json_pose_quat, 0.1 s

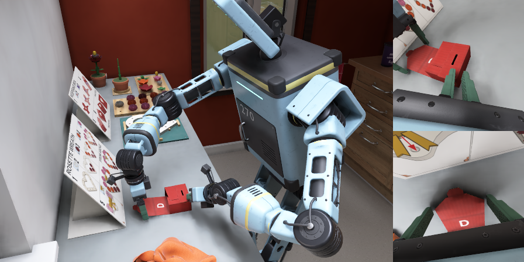R 530 -33 21, -13 2 -99, -15 -99 0, 110. L 364 35 58, 26 -76 -60, -94 -7 -32, 15. Base. Camera 702 913 860, -33 -81 -49, -92 39 -2
{"right": {"position": [0.530, -0.033, 0.021], "rotation": [0.005, -0.995, 0.074, 0.064], "gripper": 0.110}, "left": {"position": [0.364, 0.035, 0.058], "rotation": [0.181, 0.604, -0.659, 0.411], "gripper": 0.015}, "base": [0.000, 0.000, 0.000]}

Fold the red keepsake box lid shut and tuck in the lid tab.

{"right": {"position": [0.533, -0.034, 0.016], "rotation": [0.012, -0.990, 0.073, 0.121]}, "left": {"position": [0.363, 0.036, 0.053], "rotation": [0.181, 0.608, -0.659, 0.404], "gripper": 0.014}}
